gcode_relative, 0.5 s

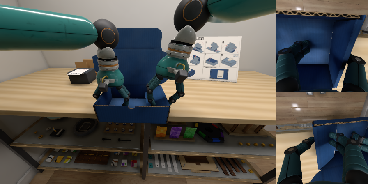R 458 -80 62, 0 16 -99, 3 99 16, 38, tips 0 -28 146, 12 27 147, -12 27 147. L 488 97 21, 1 4 -100, 4 100 5, 67, tips 0 44 146, 12 -40 146, -12 -40 146. Base. Head 0 30. Camera 198 0 247, 87 0 -50, 0 -100 0

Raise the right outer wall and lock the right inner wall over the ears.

T1 G91 G1 X0.0 Y1.5 Z-12.6 A-23.3 B0.4 C0.1 S33.7
T1 M100 (thumb) 0.0 1.3 -0.4
T1 M100 (index) 0.0 -0.8 -1.1
T1 M100 (middle) 0.0 -0.9 -0.2
T2 G91 G1 X0.0 Y0.0 Z0.0 A0.0 B0.0 C0.0 S66.2
